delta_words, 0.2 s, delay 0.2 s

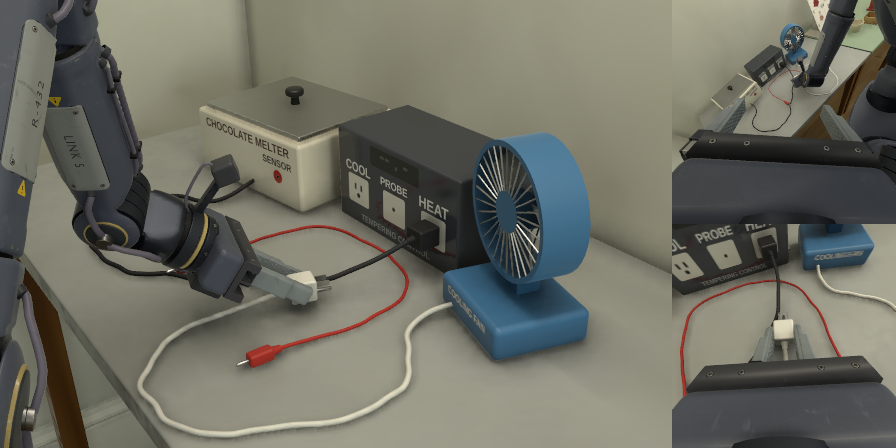R -65 488 801, 77 59 25, 30 0 -95, 27. L -499 137 852, 89 46 -1, -18 34 -92, 110. Camera 1347, -2 46 89, 100 4 0

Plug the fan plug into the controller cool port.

R right 4 up 68 away 55 ccw 7 close 27 L near 1 tipaway 0
